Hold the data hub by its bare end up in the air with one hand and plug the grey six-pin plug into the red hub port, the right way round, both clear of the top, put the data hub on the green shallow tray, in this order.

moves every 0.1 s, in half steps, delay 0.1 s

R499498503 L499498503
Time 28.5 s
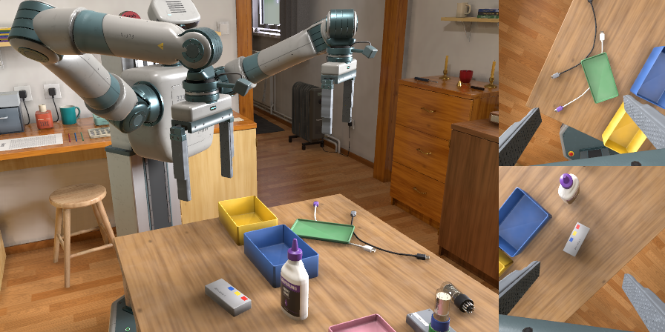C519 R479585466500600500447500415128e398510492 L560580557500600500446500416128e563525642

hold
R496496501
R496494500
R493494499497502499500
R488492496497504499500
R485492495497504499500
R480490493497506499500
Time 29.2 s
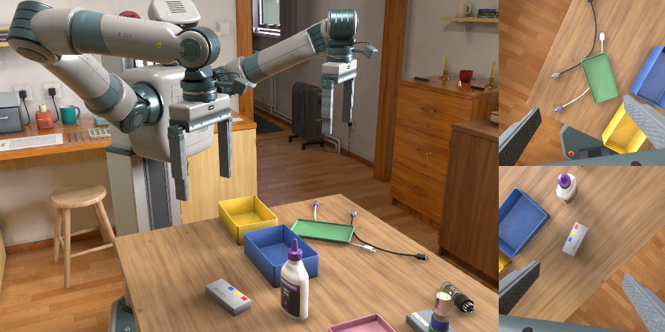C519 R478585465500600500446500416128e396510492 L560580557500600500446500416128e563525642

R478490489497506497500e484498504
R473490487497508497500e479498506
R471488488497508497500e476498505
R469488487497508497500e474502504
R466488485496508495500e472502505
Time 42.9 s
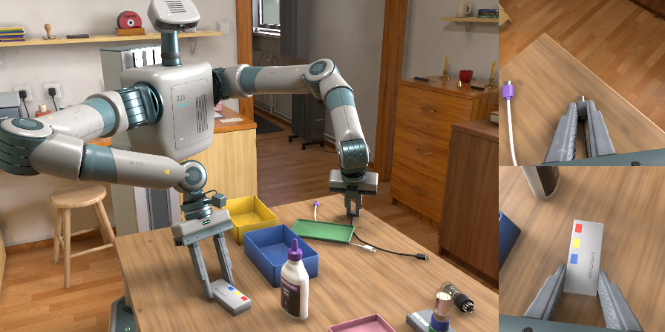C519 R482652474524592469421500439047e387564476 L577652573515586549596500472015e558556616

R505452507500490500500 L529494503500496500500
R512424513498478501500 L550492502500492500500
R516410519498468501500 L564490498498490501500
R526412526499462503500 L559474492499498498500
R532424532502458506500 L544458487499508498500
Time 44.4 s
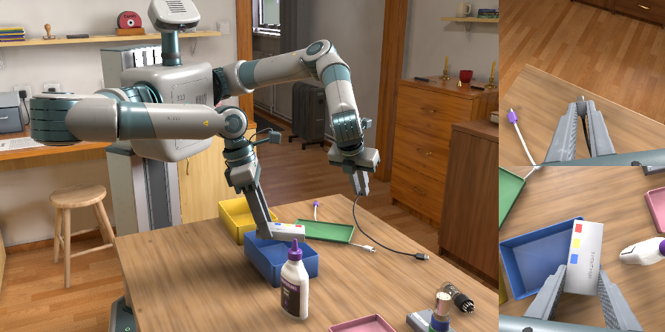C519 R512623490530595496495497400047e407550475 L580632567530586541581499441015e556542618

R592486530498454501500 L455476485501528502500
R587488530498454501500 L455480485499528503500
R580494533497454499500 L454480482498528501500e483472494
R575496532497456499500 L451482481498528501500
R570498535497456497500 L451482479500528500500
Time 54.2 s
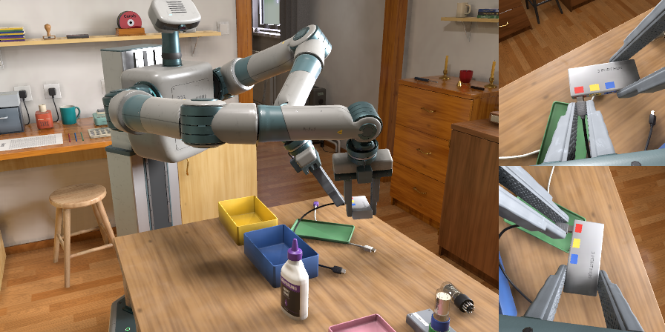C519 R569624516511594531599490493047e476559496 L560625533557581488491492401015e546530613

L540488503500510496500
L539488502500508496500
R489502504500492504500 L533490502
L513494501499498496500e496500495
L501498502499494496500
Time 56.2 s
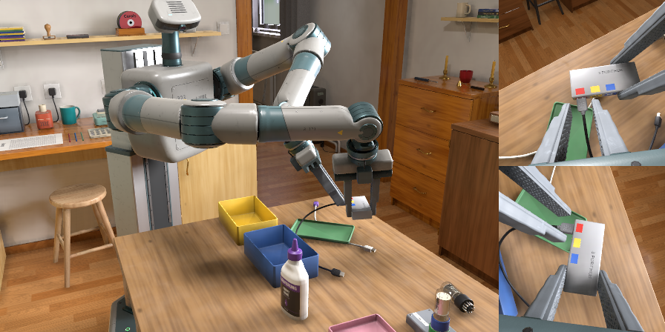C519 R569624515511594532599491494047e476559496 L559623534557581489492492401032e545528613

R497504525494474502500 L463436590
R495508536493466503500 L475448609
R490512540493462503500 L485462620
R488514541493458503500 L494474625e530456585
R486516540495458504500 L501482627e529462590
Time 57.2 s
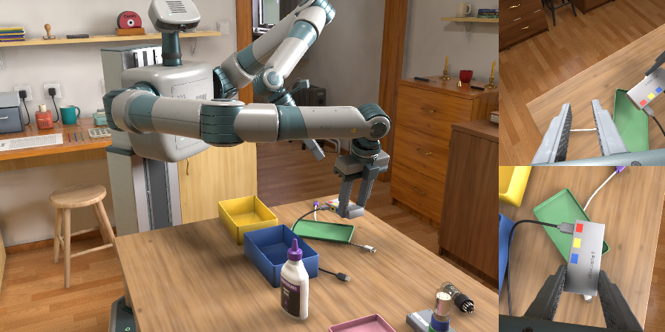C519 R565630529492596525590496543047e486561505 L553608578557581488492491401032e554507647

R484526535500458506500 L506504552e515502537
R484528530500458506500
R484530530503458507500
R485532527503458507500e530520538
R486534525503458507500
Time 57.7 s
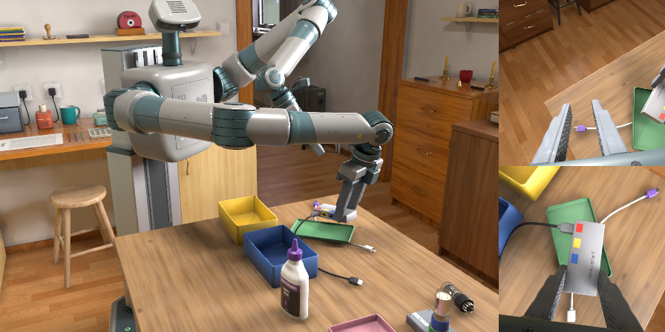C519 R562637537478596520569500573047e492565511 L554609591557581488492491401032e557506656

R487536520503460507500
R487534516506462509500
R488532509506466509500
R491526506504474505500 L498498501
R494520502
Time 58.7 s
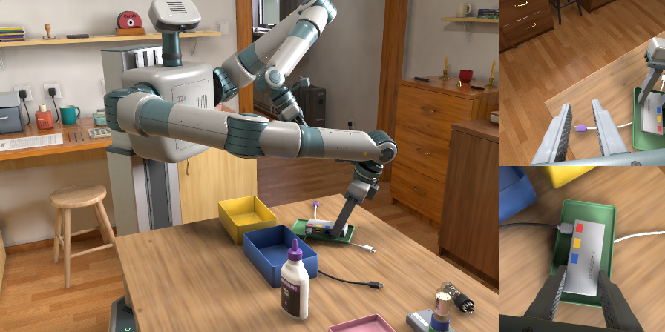C519 R559650541465593514537500593047e498573520 L554609591557581489492492401032e557506656

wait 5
L497498499
hold
hold
hold
R498502501497500499510
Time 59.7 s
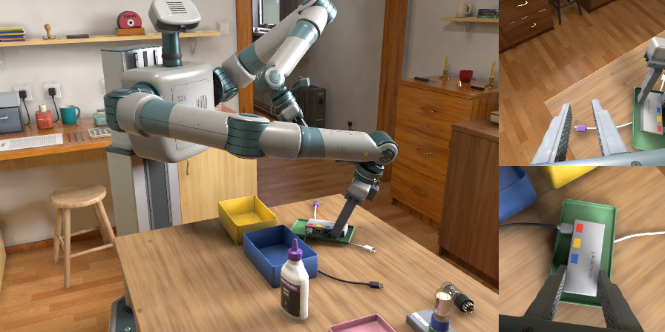C519 R559650541465593514537500593047e499573520 L554609591557581489492492401032e557506656

R498502501497500499509
hold
R496498501500500500500
R496494501
R498482501
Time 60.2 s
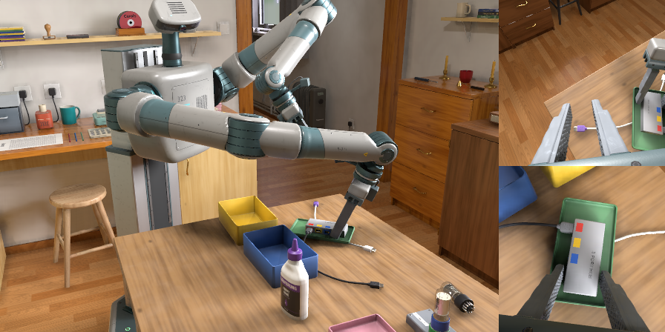C519 R559650541465593513537501593056e499574520 L554609591557581489492492401032e557506656

R500464500
R504440499e505466507
R507420497e510456513
R511404496e515448522
R514396497
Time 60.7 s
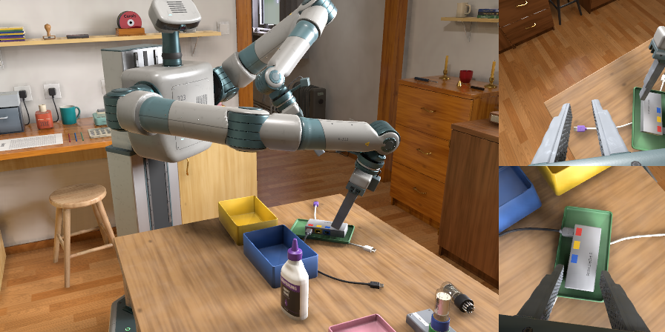C519 R560641540465593514537500593056e499568521 L554609591557581489492492401032e557506655

R514402497
R512416497
R506448498
R502476499
hold
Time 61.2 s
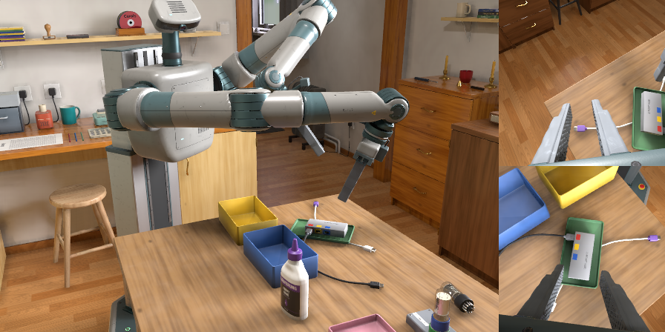C519 R563622540465593514537500593056e501558525 L554609591557581489492492401032e557506655

hold
hold
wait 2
R496498500
R495500498
hold
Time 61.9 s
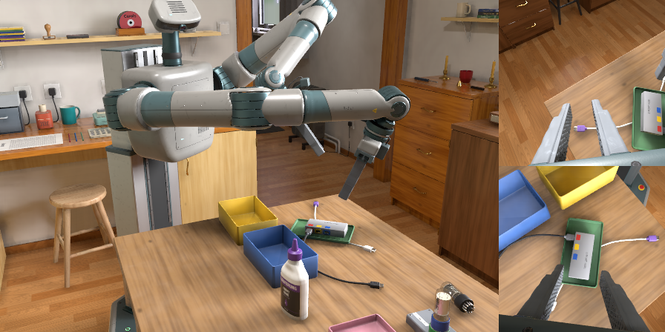C519 R563621539465593514537500593056e501558526 L554609591557581489492492401032e557506655

hold
R496498501
hold
hold
hold
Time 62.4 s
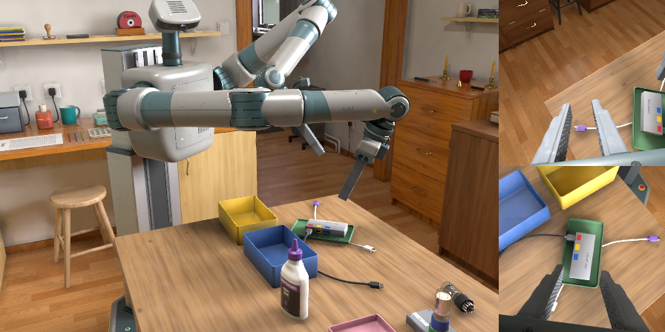C519 R563621539465593514537500593056e501558525 L554609591557581489492492401032e557506655

hold
hold
hold
hold
hold
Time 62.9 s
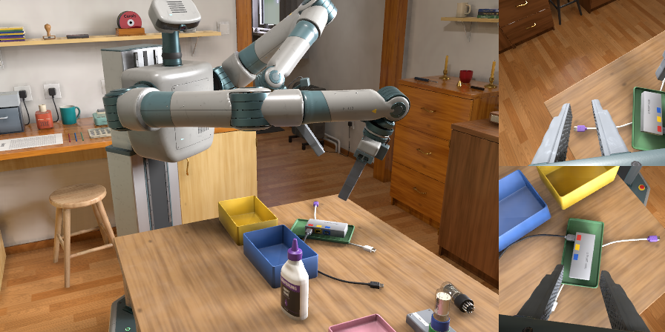C519 R563621539465593514537500593056e501558525 L554609591557581489492492401032e557506655

done
